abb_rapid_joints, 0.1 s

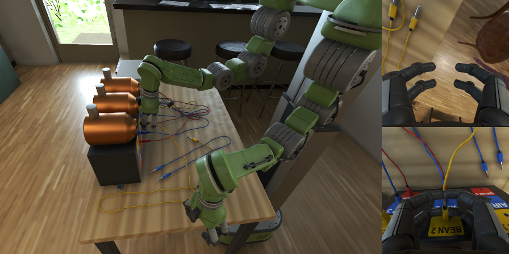R joints -21 15 52 45 129 134 62, 579 -12 126, 11 1 -99, 2 100 1, 0, tips 18 -7 130, 18 4 130, -18 11 128, -18 -12 128. L joints 31 -20 75 58 119 149 28, 417 400 101, 0 0 -100, -49 87 0, 34, tips 18 25 131, 18 -25 131, -18 -25 130, -18 25 131. Torso joints 705. Base. Camera 519 620 672, -14 -74 -66, -99 13 6
T_ROB_R: MoveAbsJ [-21.1,14.7,52.2,44.6,128.6,133.8,62.3], vmax, fine, tool0;
T_ROB_R: g_MoveTo 0.0;
T_ROB_R: Set_thumb [18.0,-6.9,130.1];
T_ROB_R: Set_index [18.4,3.9,130.3];
T_ROB_R: Set_middle [-18.4,10.7,128.3];
T_ROB_R: Set_ring [-18.4,-11.7,128.2];
T_ROB_L: MoveAbsJ [30.8,-20.1,74.7,58.4,119.3,148.6,27.6], vmax, fine, tool0;
T_ROB_L: g_MoveTo 33.5;
T_ROB_L: Set_thumb [18.2,24.5,131.0];
T_ROB_L: Set_index [18.4,-25.0,130.6];
T_ROB_L: Set_middle [-18.4,-24.7,130.4];
T_ROB_L: Set_ring [-18.4,24.6,130.7];
Set_torso [705.1];
Set_base [0.0,0.0,0.0];

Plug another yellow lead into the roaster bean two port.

T_ROB_R: MoveAbsJ [-21.1,15.7,51.6,43.7,128.7,133.6,62.2], vmax, fine, tool0;
T_ROB_R: g_MoveTo 0.5;
T_ROB_R: Set_thumb [18.8,13.4,113.6];
T_ROB_R: Set_index [18.4,-25.7,102.3];
T_ROB_R: Set_middle [-18.4,-18.6,105.9];
T_ROB_R: Set_ring [-18.4,18.3,106.1];
T_ROB_L: MoveAbsJ [30.7,-19.7,74.4,58.1,119.3,148.6,27.8], vmax, fine, tool0;
T_ROB_L: g_MoveTo 33.2;
T_ROB_L: Set_thumb [18.3,24.4,131.0];
T_ROB_L: Set_index [18.4,-25.6,131.0];
T_ROB_L: Set_middle [-18.4,-24.8,130.4];
T_ROB_L: Set_ring [-18.4,24.4,130.7];
Set_base [-0.1,0.0,0.0];
